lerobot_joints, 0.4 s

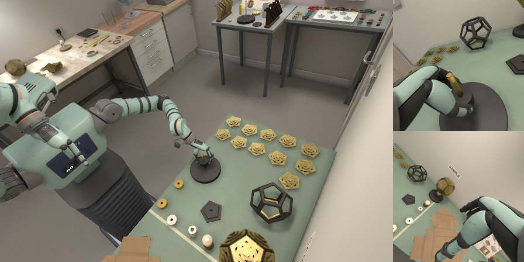R joints 153 51 -85 91 -108 113 -144, 405 -17 499, 0 0 -100, 100 0 0, 61, tips 13 -11 103, 13 89 104, 5 37 62. L joints 17 65 -7 119 64 -81 101, 506 353 77, 22 -34 -91, -84 -54 0, 36, tips 13 -14 104, 18 -62 105, 3 -63 105. Torso joints 218. Base. Camera 942 -58 927, -50 47 -73, 79 59 -16
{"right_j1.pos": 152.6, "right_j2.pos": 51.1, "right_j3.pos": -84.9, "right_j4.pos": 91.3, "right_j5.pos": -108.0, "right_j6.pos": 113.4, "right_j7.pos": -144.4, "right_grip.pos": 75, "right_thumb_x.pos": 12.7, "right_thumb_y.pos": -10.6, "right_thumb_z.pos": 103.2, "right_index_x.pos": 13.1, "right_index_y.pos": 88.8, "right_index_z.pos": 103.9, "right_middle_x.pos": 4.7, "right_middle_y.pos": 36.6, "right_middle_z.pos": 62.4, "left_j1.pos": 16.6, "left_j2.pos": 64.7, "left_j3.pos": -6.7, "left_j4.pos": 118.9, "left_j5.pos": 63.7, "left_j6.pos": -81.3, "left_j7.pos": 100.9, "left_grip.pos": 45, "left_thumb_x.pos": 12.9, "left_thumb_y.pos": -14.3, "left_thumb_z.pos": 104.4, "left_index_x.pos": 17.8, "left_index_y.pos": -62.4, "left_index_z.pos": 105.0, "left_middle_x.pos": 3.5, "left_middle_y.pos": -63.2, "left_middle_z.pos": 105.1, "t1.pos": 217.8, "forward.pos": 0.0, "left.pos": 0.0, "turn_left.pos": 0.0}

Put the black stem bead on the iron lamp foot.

{"right_j1.pos": 152.6, "right_j2.pos": 51.1, "right_j3.pos": -84.9, "right_j4.pos": 91.3, "right_j5.pos": -108.0, "right_j6.pos": 113.4, "right_j7.pos": -144.4, "right_grip.pos": 75, "right_thumb_x.pos": 12.6, "right_thumb_y.pos": -10.3, "right_thumb_z.pos": 103.3, "right_index_x.pos": 13.8, "right_index_y.pos": 89.0, "right_index_z.pos": 104.3, "right_middle_x.pos": 4.7, "right_middle_y.pos": 36.6, "right_middle_z.pos": 62.3, "left_j1.pos": 14.1, "left_j2.pos": 60.5, "left_j3.pos": -9.1, "left_j4.pos": 116.2, "left_j5.pos": 56.4, "left_j6.pos": -76.3, "left_j7.pos": 98.1, "left_grip.pos": 27, "left_thumb_x.pos": 13.7, "left_thumb_y.pos": -22.7, "left_thumb_z.pos": 103.4, "left_index_x.pos": 17.6, "left_index_y.pos": -58.6, "left_index_z.pos": 104.7, "left_middle_x.pos": 3.5, "left_middle_y.pos": -60.3, "left_middle_z.pos": 104.6, "t1.pos": 218.0, "forward.pos": 0.0, "left.pos": 0.2, "turn_left.pos": 0.0}
